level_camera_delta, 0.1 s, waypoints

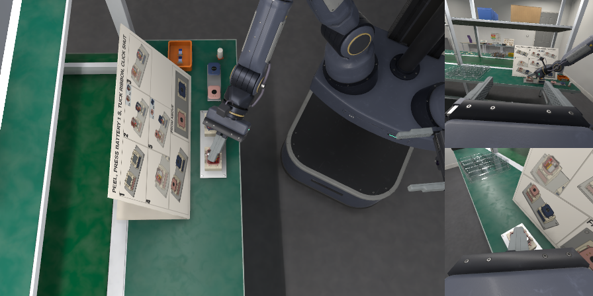R -14 1079 358, -38 58 -72, -88 0 47, 0. L 416 896 288, -99 7 -7, -7 2 100, 110. Base. Camera 1134, 1 94 33, 100 -1 0

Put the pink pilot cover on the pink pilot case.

R504482531500489501500 L500500500500500500500 B500500500
